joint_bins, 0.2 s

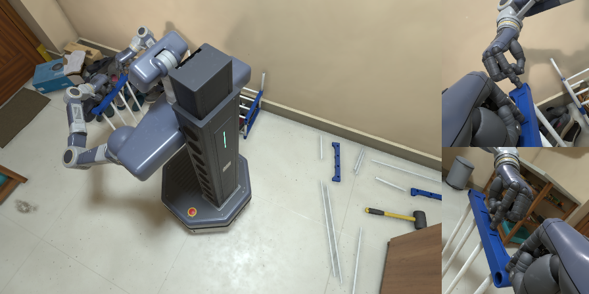R joints -1 63 24 42 43 -101 -77, 629 -86 586, 2 45 -89, 22 87 45, 0, tips 21 44 80, 18 43 123, 6 44 74, -10 40 67, -22 38 60. L joints 29 68 -71 65 111 -53 -52, 600 7 585, 8 -44 -89, -34 83 -44, 0, tips 21 -44 81, 17 -49 125, 7 -43 74, -10 -40 66, -23 -39 60. Torso joints 170. Base. Camera -466 295 1586, 35 -33 -88, -75 -66 -5

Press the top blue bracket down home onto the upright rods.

128 129 128 128 128 128 129 0 128 128 128 128 129 128 128 128 128 128 128 128 128 128 128 128 128 128 128 128 128 128 0 128 128 128 128 127 128 128 128 128 128 128 128 128 128 128 128 128 128 128
